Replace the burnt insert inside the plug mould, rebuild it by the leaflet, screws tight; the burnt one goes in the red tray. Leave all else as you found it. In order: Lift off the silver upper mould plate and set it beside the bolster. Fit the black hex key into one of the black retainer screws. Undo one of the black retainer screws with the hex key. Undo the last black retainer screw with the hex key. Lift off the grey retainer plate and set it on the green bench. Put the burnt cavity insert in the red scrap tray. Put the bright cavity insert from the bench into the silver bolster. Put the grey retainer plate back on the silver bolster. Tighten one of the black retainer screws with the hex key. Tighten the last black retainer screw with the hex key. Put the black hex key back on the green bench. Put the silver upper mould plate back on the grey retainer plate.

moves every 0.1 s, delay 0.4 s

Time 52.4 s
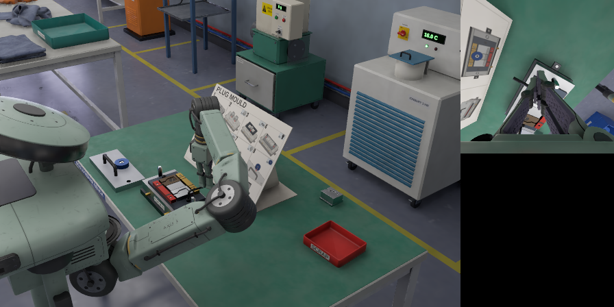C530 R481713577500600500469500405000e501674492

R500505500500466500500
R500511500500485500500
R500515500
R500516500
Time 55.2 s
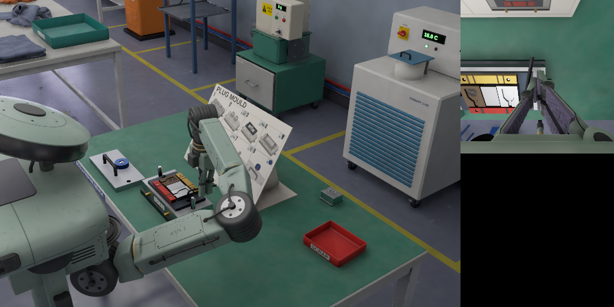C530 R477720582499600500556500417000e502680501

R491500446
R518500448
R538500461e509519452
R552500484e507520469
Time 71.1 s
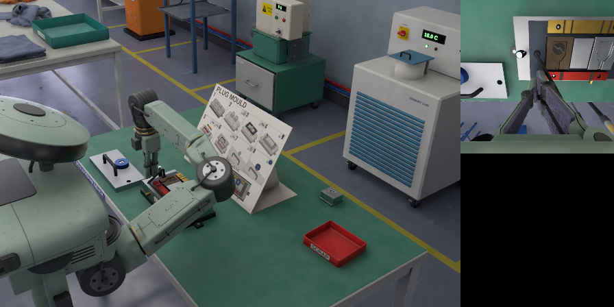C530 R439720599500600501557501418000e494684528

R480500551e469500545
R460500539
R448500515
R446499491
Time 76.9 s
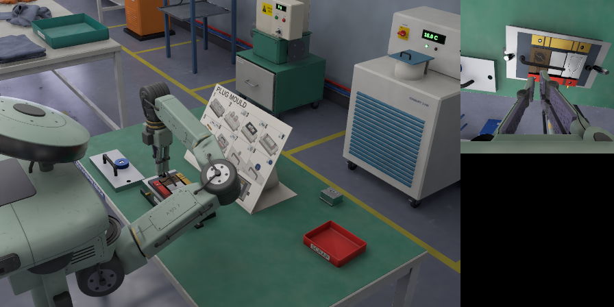C530 R444712596499600500577500436018e493680527

R509506496501476500540
R512508496500480500540e506504491
R511507496500481500540e504497488
R511507496500481500540e505500489
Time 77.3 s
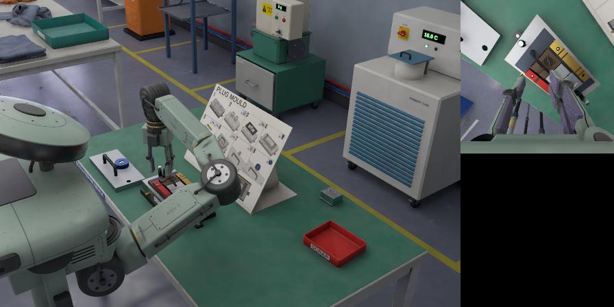C530 R444712596500600499599500488053e494681527

R512507495500481500536e506506492
R511507495500481500500e505502491
R511508495500481500500e504498488
R510508496500481499500e504500491
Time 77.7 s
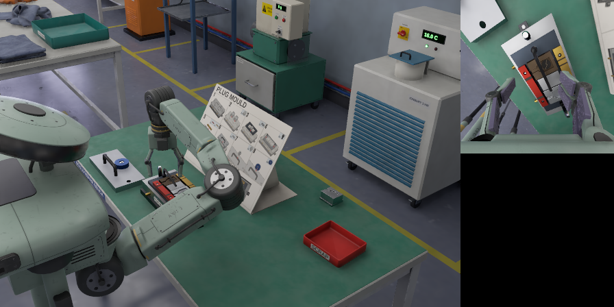C530 R448715595500600500598500518089e496682522

R509510497500482500500
R507515498500488500500
R505520498
R502524499
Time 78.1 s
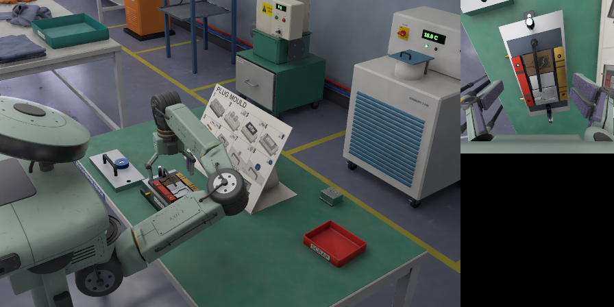C530 R453718593500600500590500543120e498683518

R501524500500500500500e503504495
R500516500
hold
hold
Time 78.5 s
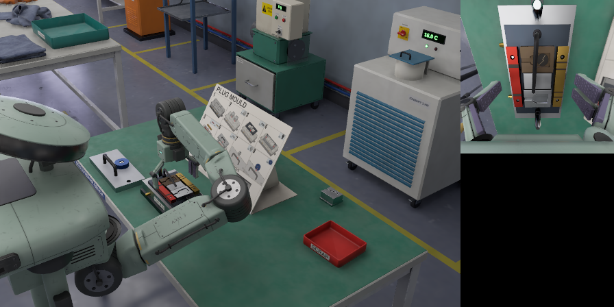C530 R455725592500600500583500556120e501688517

R500500500500500500470
hold
hold
hold
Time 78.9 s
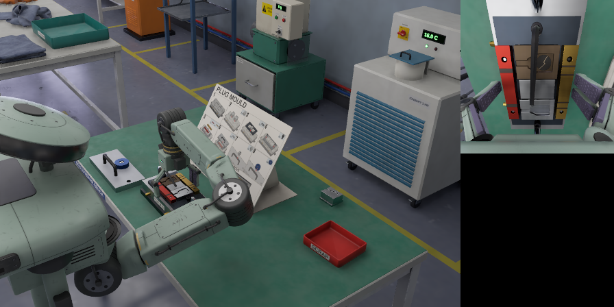C530 R456730592500600500583500556120e501688516

hold
hold
hold
hold
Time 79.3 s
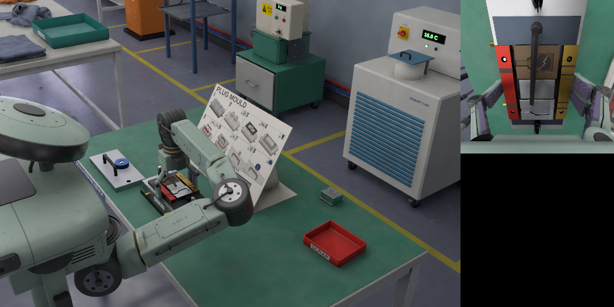C530 R456731592500600500583500556106e501688516

R500490500
R500480500
R500470500
R499467500
R499467500
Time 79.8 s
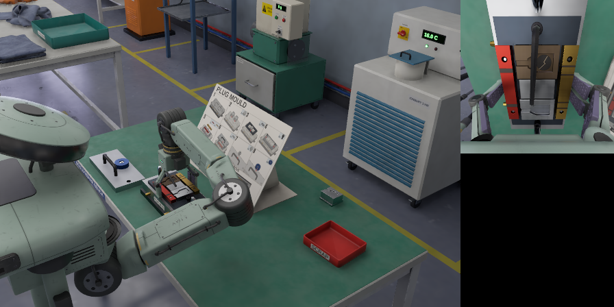C530 R456730592500600500583500556106e501688516

R500464499
R503464497
R507469492
R516480483
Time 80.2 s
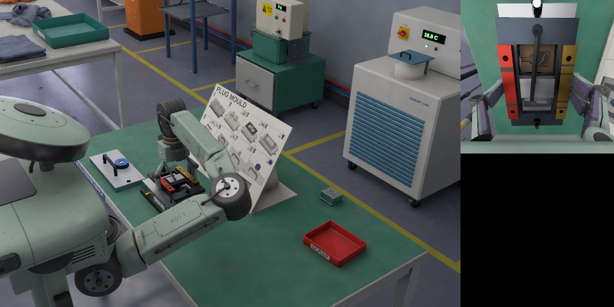C530 R456720592500600499583501556106e499683517

R524488474
R530492467
R531494466e509500458
R532495466e505495454
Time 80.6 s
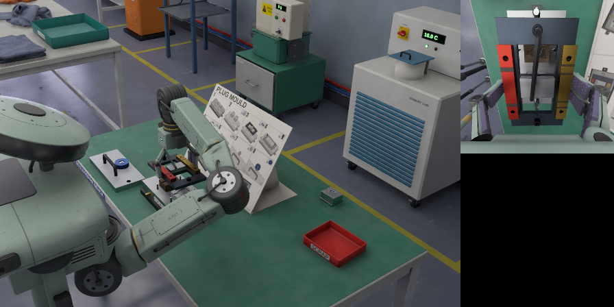C530 R459710589500600500583500556106e498679513

R532495465e504498455
R533494465e503502458
R533495465e498495455
R533495465e495494455
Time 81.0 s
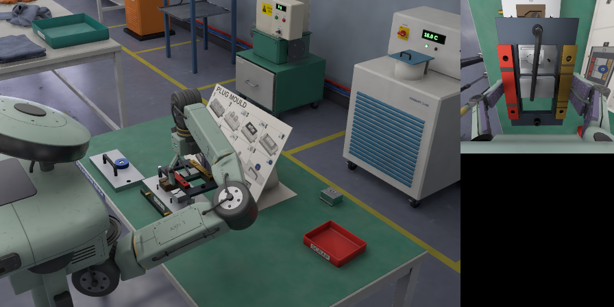C530 R472709576499600500583500556106e503680496

R532494465e496501460
R532494465e493500460
R532495465e489494460
R527500470e491498467
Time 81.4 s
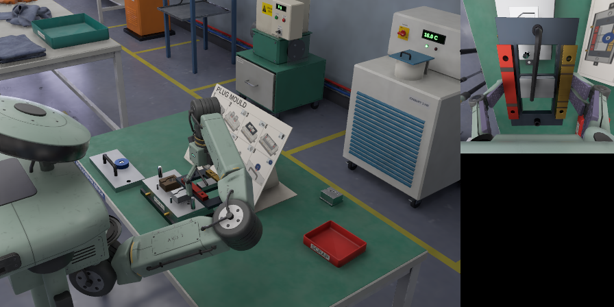C530 R485709562499600500583500556106e503679478

R523506475e496508474
R513514486e499510484
R505519494e497503488
R500523499e495497490
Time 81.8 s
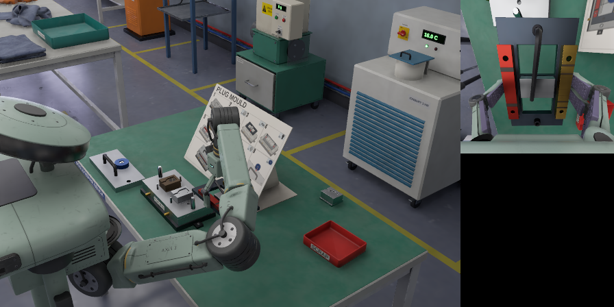C530 R498710548500600500583500556106e500680463

R500523500e497499492
R500522500e500505493
R499522500e502509495
R499523499e503512496
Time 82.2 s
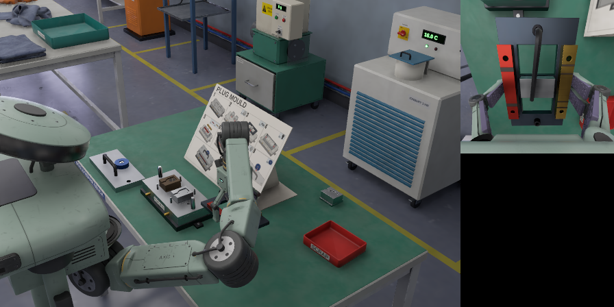C530 R502719544500600500583500556106e499683457

R499523500e503512497
R500521500e502510496
R499519500
R500512500
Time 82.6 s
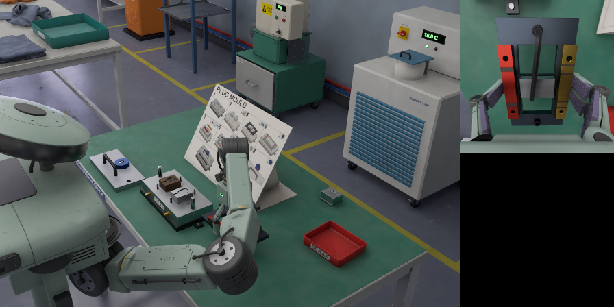C530 R502731544500600500583500556106e500687455

R499506500
R500501499
R499501499
hold
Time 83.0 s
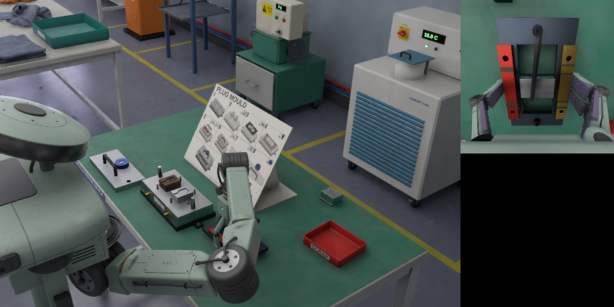C530 R502741544499600500583501556106e501691454

hold
R500503500499500500514
hold
hold
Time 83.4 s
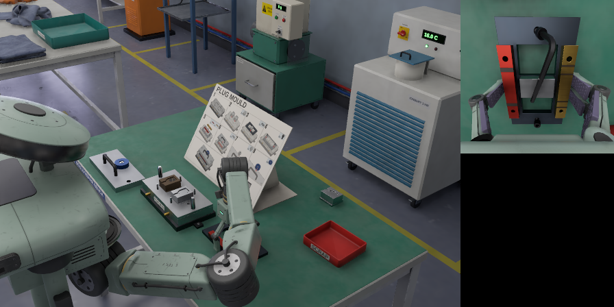C530 R502742544500600501583500556106e501692454

hold
R499500499
hold
R500498500
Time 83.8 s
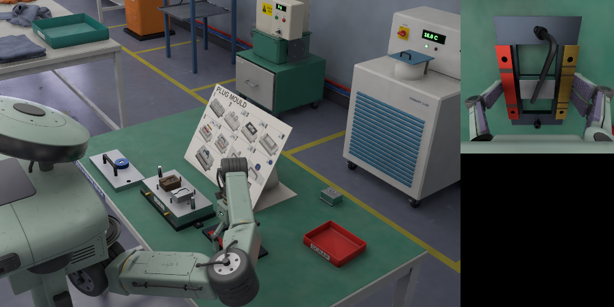C530 R502743544500600500583500556118e501692454

R500488500
R500477500
R500467500
R500463500
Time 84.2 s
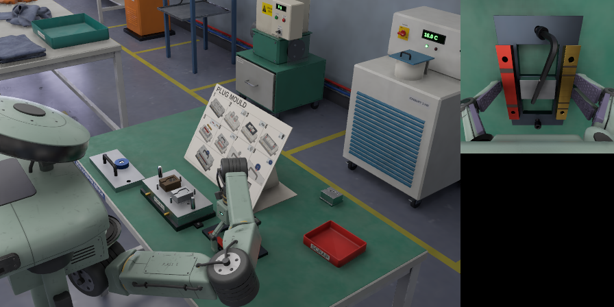C530 R502743544500600500583500556120e501692454

R500461500
R499461501500500500460
R497466504500502500460
R493473507500505500460
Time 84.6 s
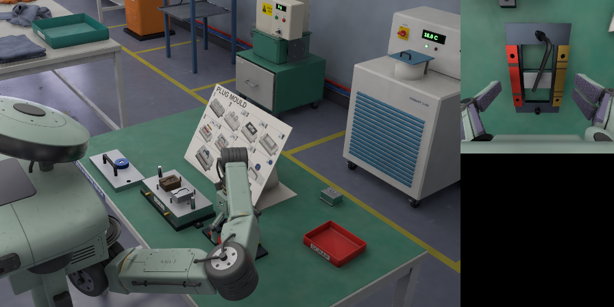C530 R502731544500600500583500556120e500686455

R487483514500511500460
R483493520499516500460
R479499524499519501463
R478500525500520500500e502491523
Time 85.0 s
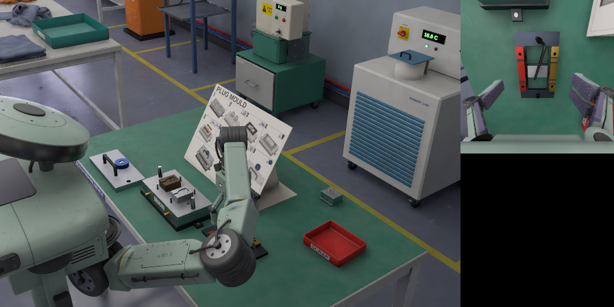C530 R500717545500600500585500553106e498679458

R478500523501519500500e505499523
R479500524501519500500e504498524
R478500525500519500500e506500527
R478500524500519500500e505501528
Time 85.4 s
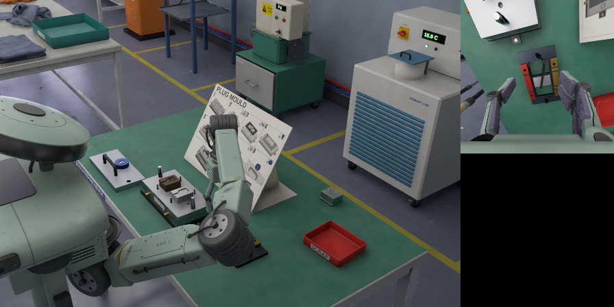C530 R492715554500600499595500530070e498673466

R478500524500519500500e507506529
R478500524501520500500e503503529
R478500524501519500500e501500529
R478500524500519500500e501502530
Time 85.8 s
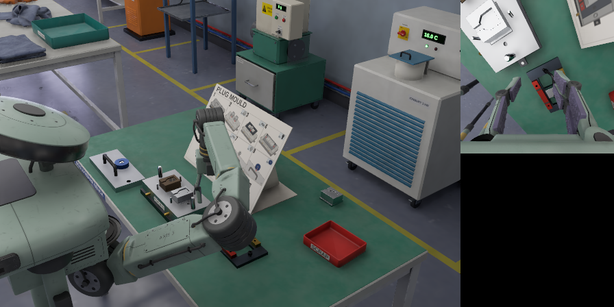C530 R483715564500600499600500504060e500673477

R479500524500519500500e499499529
R478501525500519500500e498501530
R478500524501519500500e497502530
R478500524501519500500e495499528
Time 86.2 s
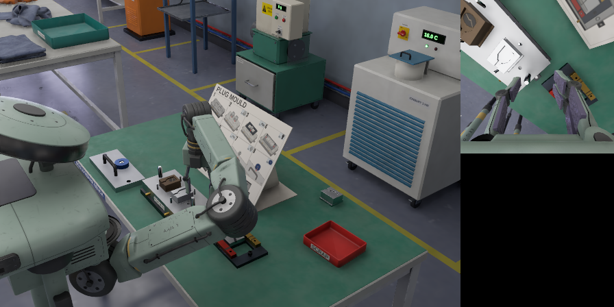C530 R474715574500600499597500477060e501673490

R478500524501520500500e493497528
R478499524500519500500e494503531
R478500524500519500500e492502530
R479501524500519500500e489497527
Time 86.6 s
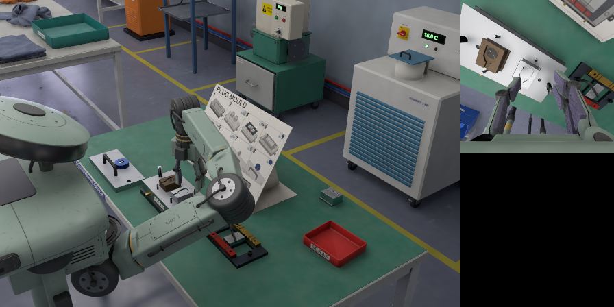C530 R465716584500600499587500451060e499673502

R479501523501519500500e490499526
R480504521501518500500e493506526
R486513516501512500500e497510520
R492521509500506500500
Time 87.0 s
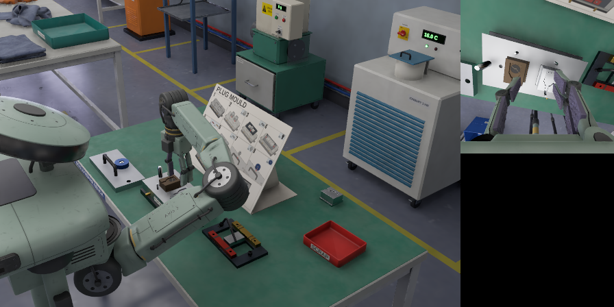C530 R456716594500600499571499429060e495673515

R497525504
R499525501
R500516500
hold
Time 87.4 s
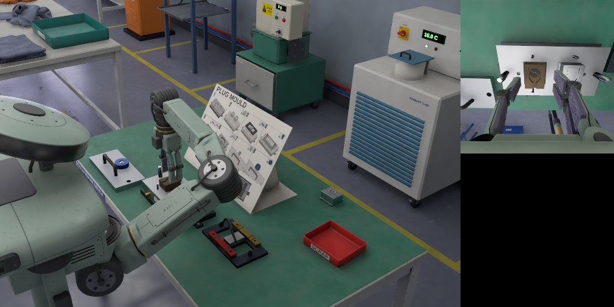C530 R450720600500600499557499418060e493676523

hold
R500500500501500500470
R500500500
R500500500500500500500
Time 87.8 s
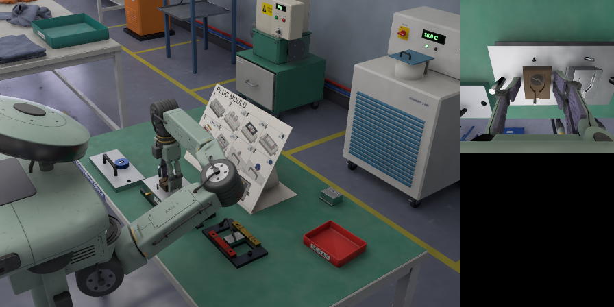C530 R450727600500600499556499417060e494679523

hold
hold
hold
hold
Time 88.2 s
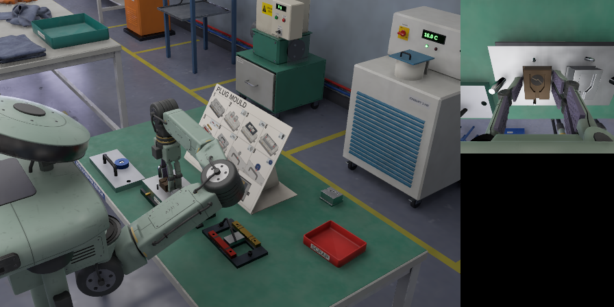C530 R450727600500600500556500417048e495679523

hold
R500489500
R500479500
R502470499
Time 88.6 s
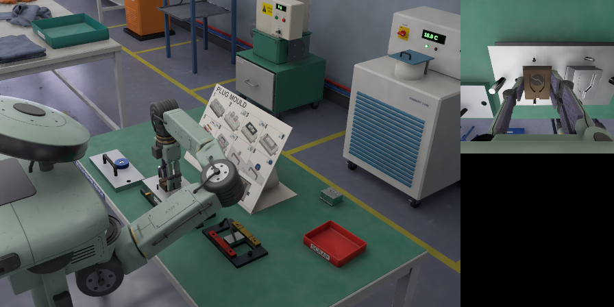C530 R450727600500600500556500417044e494679523

R506470496500501500500
R517474491500506500500
R529481485500511500500
R540490480500515500500
R546496477500516500500e513503465
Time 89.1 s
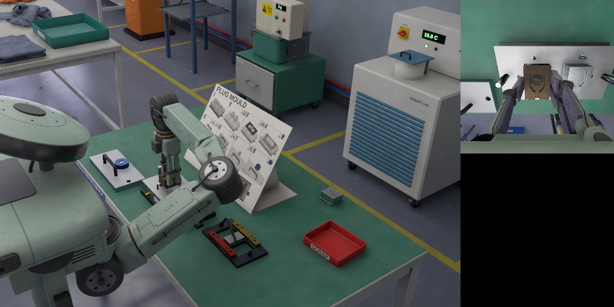C530 R450719600500600500556500417044e493674522

R549498475500517500500
R550498474500517500500
R549498475500517499500
R550498475500517499500
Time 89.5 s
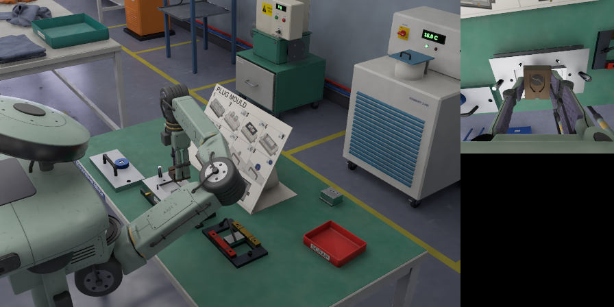C530 R463713594500600500542500409044e497673510

R550498475500518500500
R550498474500518500500
R550498474499517500500
R548498475499517499500
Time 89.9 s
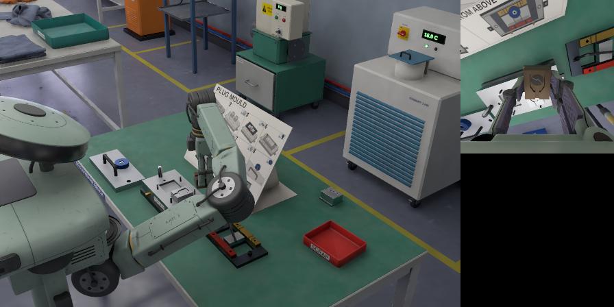C530 R483713584500600500519500402044e500674496

R549498475500517499500
R549498475500517499500e502505483
R550498475500517500500e502506486
R549499476500517500500
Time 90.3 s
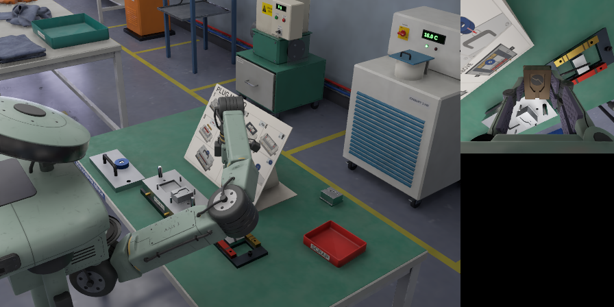C530 R504713574499600500495500400044e501675485

R550498475500518499500
R550498474500518499500
R549498475500517499500
R549498475500517500500
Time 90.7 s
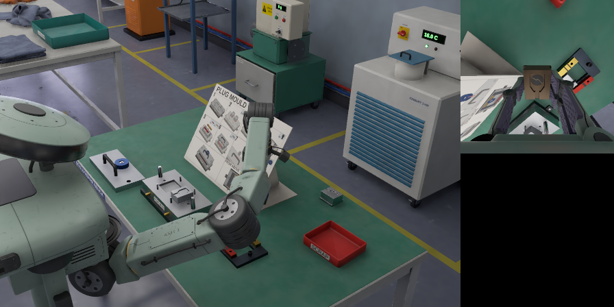C530 R524713564499600500471500404044e502677479

R548498476500517499500
R549498475500517499500
R547499476500517499500
R544502478500516499500
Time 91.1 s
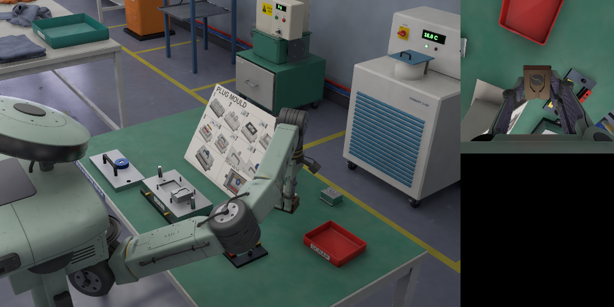C530 R545713553499600500448500415044e502677478

R534511484500512499500
R521520490500507499500
R510525496
R503522499
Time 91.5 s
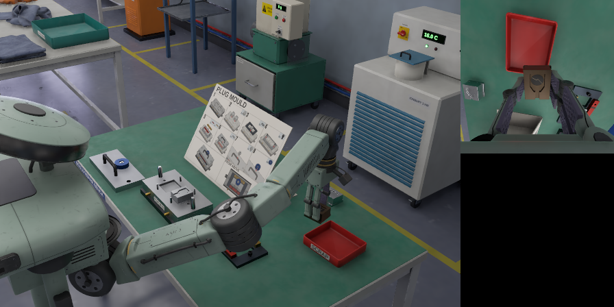C530 R565714543499600500428499430044e503679484

R499513501
R499506501
hold
hold
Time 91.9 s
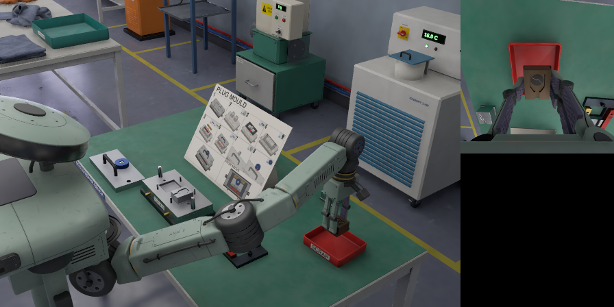C530 R573723539500600500422500437044e505684484

hold
hold
hold
hold
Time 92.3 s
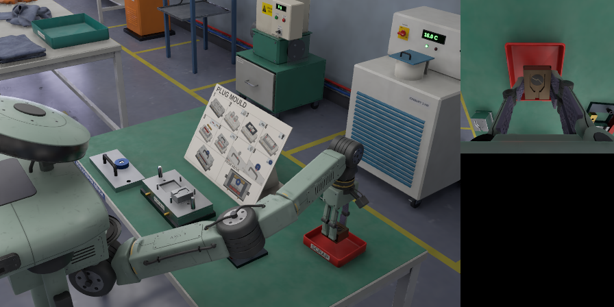C530 R573726540500600500423500437044e505685483

R499507502
R499516504499501500500
R500522503
R500520502
R500514500
R499509500
R499503500
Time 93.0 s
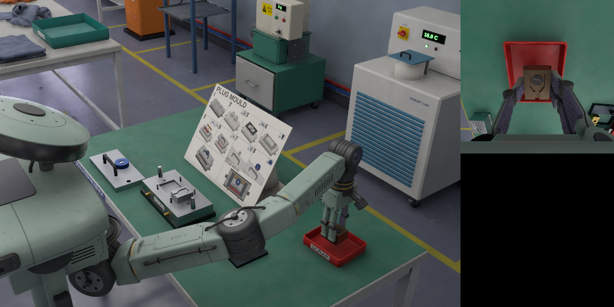C530 R573730541500600499422500437044e506688483

hold
hold
R500500500500500500514
hold
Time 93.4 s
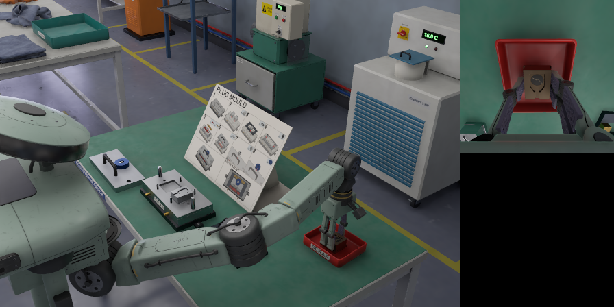C530 R573737541500600499422500438044e507690481

hold
hold
hold
hold
